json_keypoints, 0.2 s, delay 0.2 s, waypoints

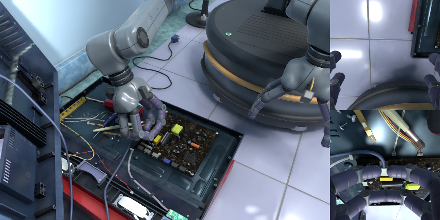R 561 -222 99, -1 46 -89, -100 -2 1, 7, tips 23 -14 157, 22 12 157, -22 6 155, -22 -6 154. L 422 96 203, 0 0 -100, 0 -100 0, 151, tips 22 88 176, 22 -88 176, -22 -88 176, -22 88 176. Camera 975 55 666, -63 -36 -69, -51 86 2
{"right": {"points": [562.1, -277.2, 206.1, 574.1, -222.1, 99.3, 546.9, -222.6, 99.4], "thumb": [22.6, -14.0, 156.8], "index": [22.1, 12.4, 156.9], "middle": [-22.1, 6.4, 154.8], "ring": [-22.1, -6.4, 154.4]}, "left": {"points": [421.6, 96.3, 323.3, 421.5, 10.7, 203.3, 421.6, 182.0, 203.3], "thumb": [22.1, 87.6, 175.9], "index": [22.1, -87.7, 175.9], "middle": [-22.1, -87.7, 175.9], "ring": [-22.1, 87.7, 175.8]}}

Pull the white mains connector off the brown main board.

{"right": {"points": [561.8, -277.4, 208.7, 570.2, -222.6, 101.8, 550.2, -222.9, 101.9], "thumb": [21.7, -3.0, 149.9], "index": [22.1, -3.6, 146.9], "middle": [-22.1, -7.6, 147.0], "ring": [-22.1, 6.7, 147.6]}, "left": {"points": [421.7, 96.3, 323.9, 421.7, 10.6, 203.9, 421.8, 181.9, 203.9]}}
